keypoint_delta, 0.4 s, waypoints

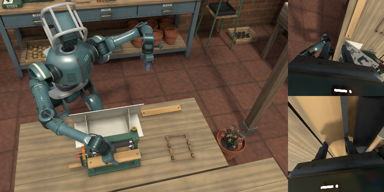R -93 1227 705, 38 91 19, -24 -10 97, 53. L 68 1058 1253, 0 100 0, 25 0 -97, 38. Base. Camera 1372, 4 73 69, 100 -5 0

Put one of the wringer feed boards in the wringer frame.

R500498500502502484495498513 L501502499 B500500500
